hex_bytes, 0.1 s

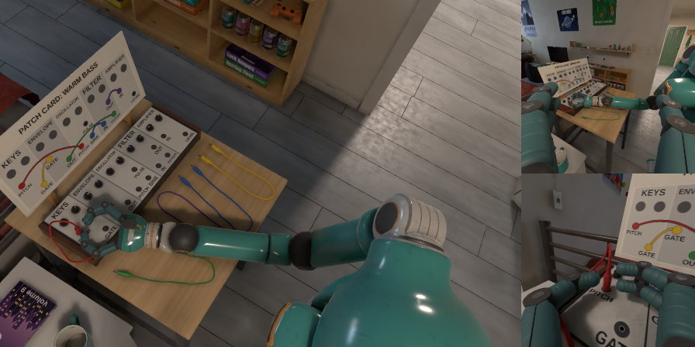R -263 993 384, -100 -2 5, 5 -15 99, 19, tips 0 -18 129, 12 18 131, -12 17 131. L -49 721 -17, 5 7 100, 100 2 -5, 126, tips 0 75 145, 12 -74 147, -12 -74 147. Base. Camera 1071, 13 86 49, 99 -15 0

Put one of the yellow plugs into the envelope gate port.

7F585275A7E37FA7FDDB0800800800800800800800800800800800800800800800000800800800800800800800800800800800800
